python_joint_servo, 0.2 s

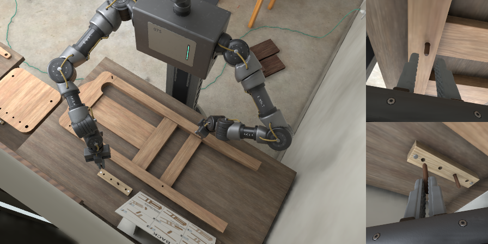R joints 79 17 -106 73 -50 -12 107, 633 -101 115, 27 20 -94, -61 79 -1, 7. L joints 58 57 -108 133 -45 -31 46, 240 236 82, -7 -34 -94, 98 -20 0, 26. Torso joints 868. Base. Camera 881 326 1551, -40 -12 -91, -43 90 7
right.servo_j([1.370, 0.289, -1.848, 1.281, -0.864, -0.205, 1.864])
right.gripper.move(0.007)
left.servo_j([1.007, 0.996, -1.894, 2.330, -0.791, -0.535, 0.794])
left.gripper.move(0.026)
torso.move(0.868)
base.move(0.000, 0.000, 0.000)

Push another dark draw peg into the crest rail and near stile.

right.servo_j([1.377, 0.449, -1.865, 1.450, -0.840, -0.236, 1.851])
right.gripper.move(0.000)
left.servo_j([1.123, 0.931, -1.873, 2.363, -0.886, -0.504, 1.052])
